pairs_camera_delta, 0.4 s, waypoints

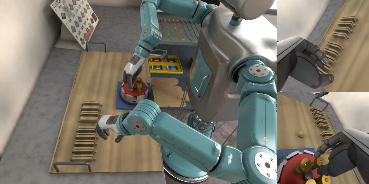R -30 -36 854, -10 71 70, -71 44 -55, 3, tips 3 33 125, 27 58 126, 6 44 74. L -90 154 645, -8 70 71, 91 34 -23, 25, tips 15 -27 124, 24 -67 125, 6 -67 125. Base. Camera 1552, 8 -69 -72

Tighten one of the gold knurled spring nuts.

R: position x=-2 y=-1 z=+0 rotation rx=-0.3 ry=+0.2 rz=+0.0 grip=-2 thumb thumb_x=+9 thumb_y=+3 thumb_z=-2 index index_x=-9 index_y=+0 index_z=-1 middle middle_x=+0 middle_y=+0 middle_z=+0 | L: position x=+0 y=+0 z=+0 rotation rx=-0.1 ry=+0.3 rz=+0.5 grip=+1 thumb thumb_x=+0 thumb_y=+0 thumb_z=+0 index index_x=-1 index_y=-1 index_z=+1 middle middle_x=+0 middle_y=+0 middle_z=+0 | base forward=+0 left=+0 turn_left=+0.0
